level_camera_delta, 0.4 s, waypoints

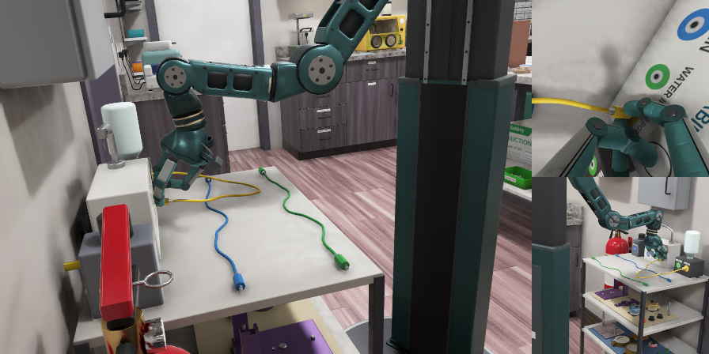R -223 302 778, -48 87 -13, -84 -50 -23, 22, tips 0 29 104, 12 7 149, -12 7 148. Base. Camera 350, -2 33 94, 100 7 0

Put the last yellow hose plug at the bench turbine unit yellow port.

R499500500500500500510t500500502i507504498m493504498 B500500500
